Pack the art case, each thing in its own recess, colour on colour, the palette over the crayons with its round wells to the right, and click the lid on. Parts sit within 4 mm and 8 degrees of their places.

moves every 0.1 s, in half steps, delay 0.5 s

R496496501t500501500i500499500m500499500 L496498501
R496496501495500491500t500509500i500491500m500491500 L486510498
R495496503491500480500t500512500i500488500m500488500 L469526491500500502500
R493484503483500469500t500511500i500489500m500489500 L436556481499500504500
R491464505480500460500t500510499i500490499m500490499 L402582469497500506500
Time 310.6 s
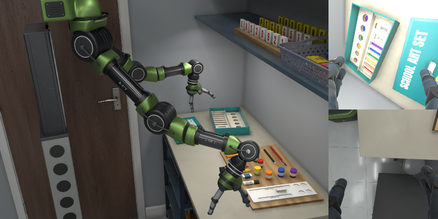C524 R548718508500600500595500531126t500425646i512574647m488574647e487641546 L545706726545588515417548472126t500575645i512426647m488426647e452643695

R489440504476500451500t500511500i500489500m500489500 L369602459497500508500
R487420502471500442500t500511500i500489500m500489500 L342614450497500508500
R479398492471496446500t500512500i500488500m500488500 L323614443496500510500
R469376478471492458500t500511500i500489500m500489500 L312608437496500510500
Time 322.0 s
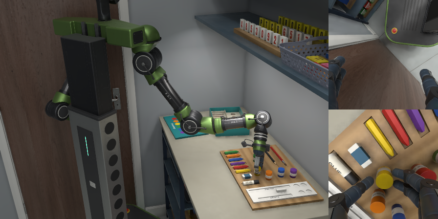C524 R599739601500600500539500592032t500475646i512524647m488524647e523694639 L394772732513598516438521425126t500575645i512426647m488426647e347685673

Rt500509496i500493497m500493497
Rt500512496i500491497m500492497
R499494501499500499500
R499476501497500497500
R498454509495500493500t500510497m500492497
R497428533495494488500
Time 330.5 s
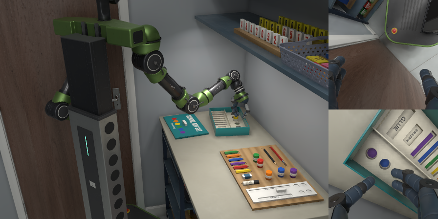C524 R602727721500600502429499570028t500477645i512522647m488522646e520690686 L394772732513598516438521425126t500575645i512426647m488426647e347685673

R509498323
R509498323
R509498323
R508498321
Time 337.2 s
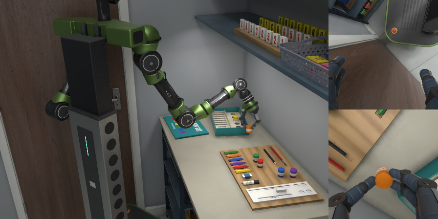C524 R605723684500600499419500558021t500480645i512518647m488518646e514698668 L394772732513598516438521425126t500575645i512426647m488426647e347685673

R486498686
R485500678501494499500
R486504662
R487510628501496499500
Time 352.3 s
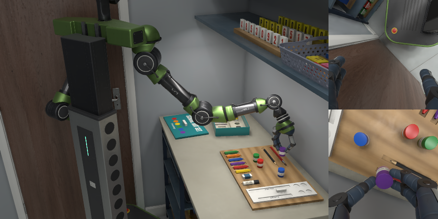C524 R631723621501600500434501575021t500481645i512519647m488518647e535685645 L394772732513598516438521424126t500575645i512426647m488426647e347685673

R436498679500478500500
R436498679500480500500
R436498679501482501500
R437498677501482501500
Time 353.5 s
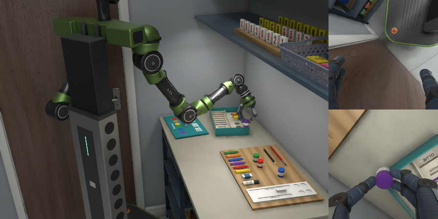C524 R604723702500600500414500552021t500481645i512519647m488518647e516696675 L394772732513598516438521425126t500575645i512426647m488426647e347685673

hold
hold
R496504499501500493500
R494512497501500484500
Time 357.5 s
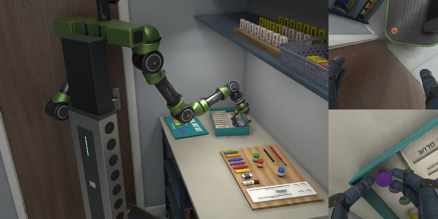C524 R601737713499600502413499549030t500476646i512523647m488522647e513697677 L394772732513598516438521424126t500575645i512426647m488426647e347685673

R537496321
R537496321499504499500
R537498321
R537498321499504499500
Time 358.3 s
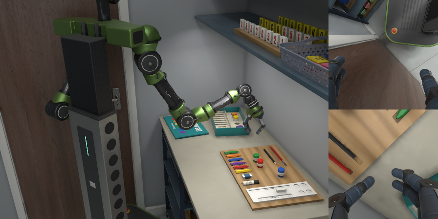C524 R610727669499600502414499551030t500476646i512523647m488522647e515699662 L394772732513598516438521424126t500575645i512426647m488426647e347685673

R536498323496502499500
R535502327
R533510338497502497500
R526518367499502499500
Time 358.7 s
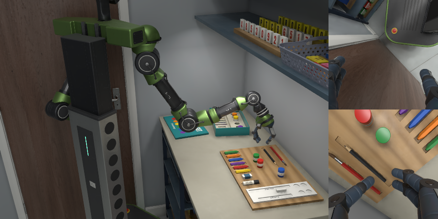C524 R616727642499600502415499552030t500476646i512523647m488522647e519697652 L394772732513598516438521425126t500575645i512426647m488426647e347685673

R518528406
R509528446
R503520473
hold
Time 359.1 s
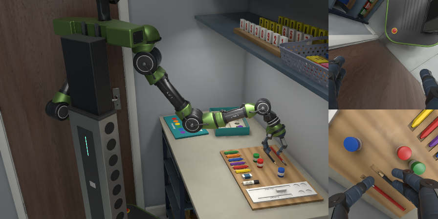C524 R622727615499600501415499553030t500476646i512523647m488522647e526692642 L394772732513598516438521425126t500575645i512426647m488426647e347685673

hold
hold
hold
R499512501t500498500i500501500m500502500
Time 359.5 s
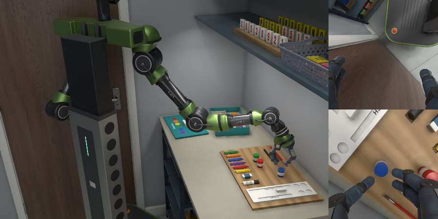C524 R626731598499600500416499554030t500476646i512523647m488522647e530687634 L394772732513598516438521425126t500575645i512426647m488426647e347685673

R499526504
R499536504
R497536503
hold
R497512500
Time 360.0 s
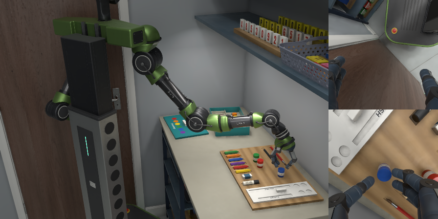C524 R626732596500600500416500554030t500476646i512523647m488522647e530687633 L394772732513598516438521425126t500575645i512426647m488426647e347685673

R497504500
hold
hold
hold
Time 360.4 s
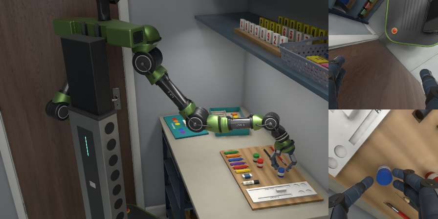C524 R626737597500600500416500554033t500474646i512524647m488524647e530687634 L394772732513598516438521425126t500575645i512426647m488426647e347685673

Rt500505500i500495500m500495500
Ri500494500
Rt500505500i500494500m500495500
Rt500506500i500494500m500495500
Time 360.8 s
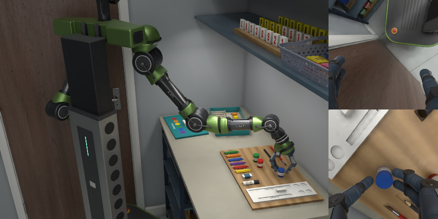C524 R626739597500600500416500554033t500474646i512524647m488524647e529688634 L394772732513598516438521425126t500575645i512426647m488426647e347685673

Rt500501500i500499500m500494500
Rt500503499i500497499m500498499
Rt500507497i500494497m500496498
Rt500511496i500491497m500494497
R499494501t500509497i500493498m500494498
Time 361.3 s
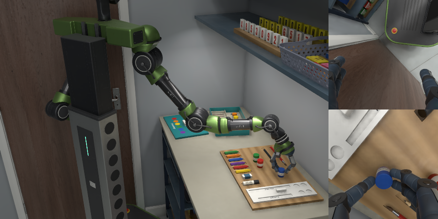C524 R626739597500600500416500554024t500478646i512519647m488520647e529688634 L394772732513598516438521425126t500575645i512426647m488426647e347685673

R499478501i500493498
R496454507
R492428530
R485412562i500492497m500493498
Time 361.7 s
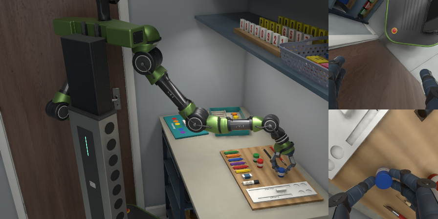C524 R626739597500600500416500554022t500479646i512518647m488519647e529688634 L394772732513598516438521425126t500575645i512426647m488426647e347685673

R477420603
R470440637500502500500t500509497
R466464660t500510496i500491497m500492497
R464482672t500511496
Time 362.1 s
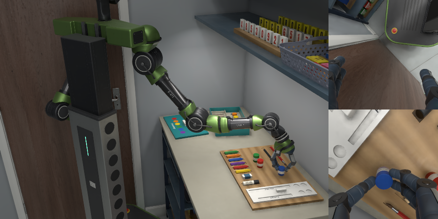C524 R626735597500600500416500554022t500480645i512518647m488519647e529688634 L394772732513598516438521425126t500575645i512426647m488426647e347685673

R461490675
R461496675
R461498675500502500500
R461498675
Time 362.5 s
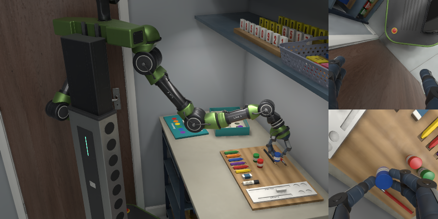C524 R623724612500600500416500554022t500480645i512518647m488519647e527690639 L394772732513598516438521425126t500575645i512426647m488426647e347685673

R462498676
R461498678501502501500
R461498678
R460498676
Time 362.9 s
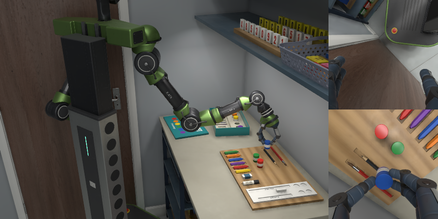C524 R618723638500600499416501555021t500480645i512518647m488519646e522695650 L394772732513598516438521425126t500575645i512426647m488426647e347685673

R460498676
R461498675
R461498675500502500500
R462498673
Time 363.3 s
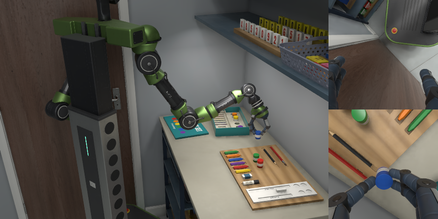C524 R613723665500600499417501556021t500480645i512518647m488519646e518697660 L394772732513598516438521425126t500575645i512426647m488426647e347685673

R462500665
R465504649
R473512616
R480516582
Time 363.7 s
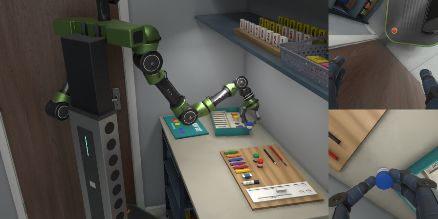C524 R607723692500600500417500556021t500480645i512518647m488519646e517696670 L394772732513598516438521425126t500575645i512426647m488426647e347685673

R488514546
hold
hold
hold
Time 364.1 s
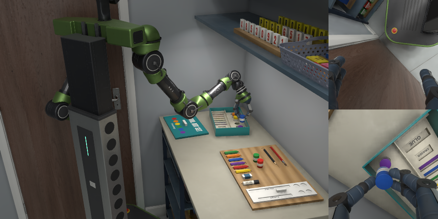C524 R602723717500600499418500557021t500480645i512518647m488519646e518693681 L394772732513598516438521424126t500575645i512426647m488426647e347685673

hold
R496504499502500491500
R493512499503500484500
R489524498504500474500
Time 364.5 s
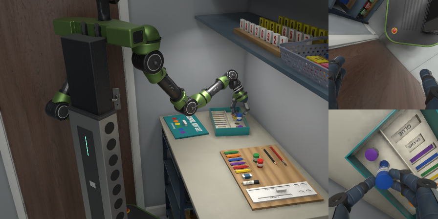C524 R600726725500600499418500557021t500480645i512518647m488519646e518691686 L394772732513598516438521425126t500575645i512426647m488426647e347685673

R487536496503502470500
R487546496503502473500
R491550498502500480500
R493544499
R496534499
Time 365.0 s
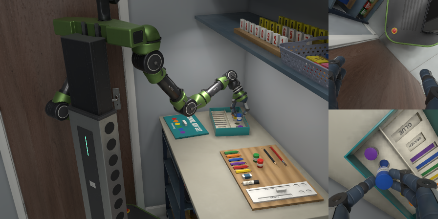C524 R600726725503600500418502557021t500480645i512518647m488519646e516692685 L394772732513598516438521424126t500575645i512426647m488426647e347685673

R494520497
R491512498
R496506499499500507500
R501504499499500516500
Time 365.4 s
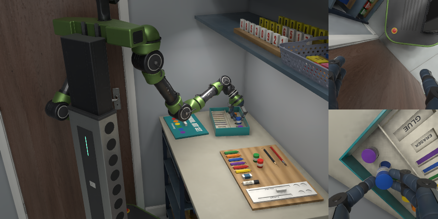C524 R599733725517599501419513557021t500480645i512518647m488519646e509697682 L394772732513598516438521424126t500575645i512426647m488426647e347685673

R508506500500500524500
R511510499500500527500
R511512499501500525500
R510514498501500520500
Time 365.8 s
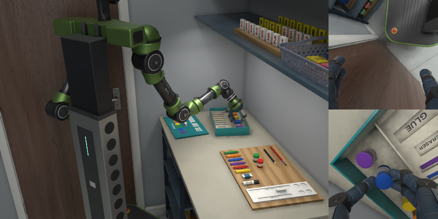C524 R598737725519598502419514557021t500480645i512518647m488519646e507698681 L394772732513598516438521424126t500575645i512426647m488426647e347685673

hold
R501504499500500506500
hold
hold
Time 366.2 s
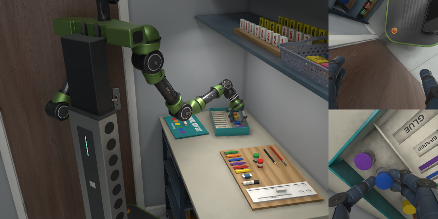C524 R599739725509600501418507557021t500480645i512518647m488519646e511696683 L394772732513598516438521425126t500575645i512426647m488426647e347685673

hold
Rt500507498i500493498m500493498
Rt500503499i500498499m500498499
Rt500499500i500501500m500501500
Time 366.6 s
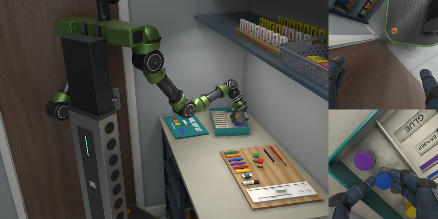C524 R600740725500600502418499557021t500480645i512518647m488519646e515693684 L394772732513598516438521425126t500575645i512426647m488426647e347685673

Rt500498500i500502500m500502500
Rt500498500i500502500m500502500
Rm500502500
R499496499t500499500i500501500
R497478497500500500500i500502500
R498456490i500502500
R499432462
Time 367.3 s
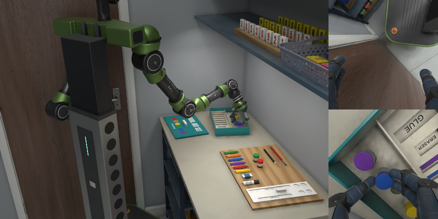C524 R600740725500600502418499557024t500478645i512519647m488520646e516693684 L394772732513598516438521424126t500575645i512426647m488426647e347685673

R503420425m500501500
R507430382
R508450348
R510472328499498501500
